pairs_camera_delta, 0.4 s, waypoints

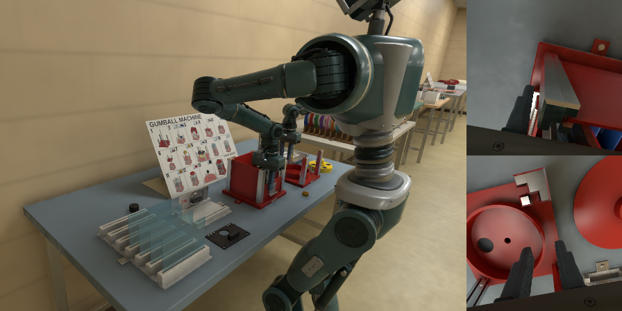R 239 2 1397, -7 94 34, -77 -26 58, 28. L 119 108 1107, -6 94 34, -77 -26 59, 26. Base. Camera 1255, 6 -94 -33

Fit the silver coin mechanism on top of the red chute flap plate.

R: position x=+0 y=+0 z=+0 | L: position x=-4 y=-75 z=-33 rotation rx=+0.0 ry=+0.0 rz=-0.1
